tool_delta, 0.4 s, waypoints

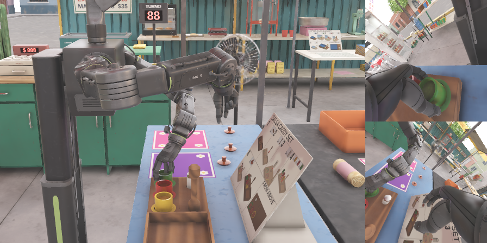R 115 350 1138, 0 100 0, 31 0 95, 44, tips 13 11 104, 20 67 105, 5 68 105, -8 34 56, -17 33 50. L -63 604 1271, 0 100 0, 62 0 78, 66, tips 12 0 104, 20 -79 106, 5 -78 105, -8 -34 54, -18 -33 49. Base. Camera 670, 0 31 95, 100 0 0

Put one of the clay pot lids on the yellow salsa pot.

R500500500500500500501t499500500m500500500r500500499l500500500 L503548441500500486478t500487500i500511500m500512500r500500502l500500501
